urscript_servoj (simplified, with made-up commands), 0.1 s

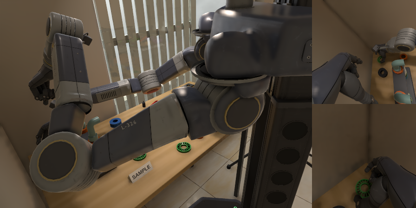R joints 8 62 -62 45 49 -38 55, 723 17 49, 10 59 -80, 98 -17 -1, 43, tips 15 7 119, 15 86 120, 6 43 74, -10 41 66, -21 39 60. L joints 22 82 -51 92 51 -103 41, 543 80 283, 0 0 -100, -98 18 0, 72, tips 15 12 123, 16 -105 124, 6 -44 74, -10 -40 66, -21 -39 60. Torso joints 496. Base. Camera 143 560 534, 19 -87 -46, -98 -16 -9
right: servoj([0.1441, 1.0822, -1.0847, 0.7889, 0.8561, -0.6568, 0.9528])
right: rq_move(140)
right: set_thumb([0.015, 0.007, 0.119])
right: set_index([0.015, 0.086, 0.120])
right: set_middle([0.006, 0.043, 0.074])
right: set_ring([-0.010, 0.041, 0.066])
right: set_little([-0.021, 0.039, 0.060])
left: servoj([0.3822, 1.4318, -0.8980, 1.6138, 0.8959, -1.7927, 0.7156])
left: rq_move(64)
left: set_thumb([0.015, 0.012, 0.123])
left: set_index([0.016, -0.105, 0.124])
left: set_middle([0.006, -0.044, 0.074])
left: set_ring([-0.010, -0.040, 0.066])
left: set_little([-0.021, -0.039, 0.060])
set_torso([0.496])
set_base([0.000, 0.000, 0.0000])

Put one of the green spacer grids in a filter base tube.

right: servoj([0.1412, 1.0650, -1.0818, 0.7637, 0.8707, -0.6234, 0.9109])
right: set_thumb([0.015, 0.006, 0.119])
right: set_ring([-0.010, 0.040, 0.066])
left: rq_move(65)
left: set_index([0.016, -0.106, 0.124])
left: set_middle([0.007, -0.043, 0.075])
